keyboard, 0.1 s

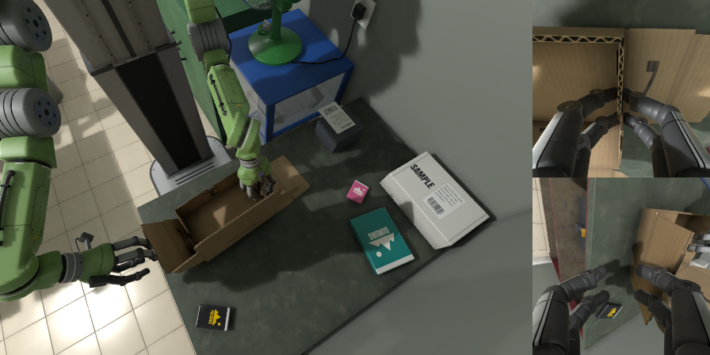R -293 705 89, 62 76 20, 54 -60 59, 33, tips 18 -24 147, 18 24 146, -18 25 147, -18 -24 146. L -2 762 300, 16 96 -22, 81 0 59, 0, tips 18 4 146, 18 -9 146, -18 -6 146, -18 7 146. Base. Camera 799, 2 91 42, 100 -2 0

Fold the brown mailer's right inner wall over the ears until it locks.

R> d9 r9 w7 j1
